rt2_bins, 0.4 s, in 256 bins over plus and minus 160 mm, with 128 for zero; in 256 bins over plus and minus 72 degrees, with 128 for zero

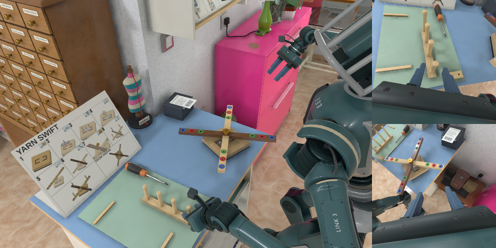R 401 -247 238, 38 52 -77, 81 -59 0, 55. L 319 439 91, 70 -14 -70, -20 -98 0, 42. Base. Camera -50 834 909, 52 -57 -64, -77 -64 -6

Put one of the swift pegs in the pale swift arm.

0 128 128 128 128 128 128 128 137 126 104 128 128 128 157 128 128 128
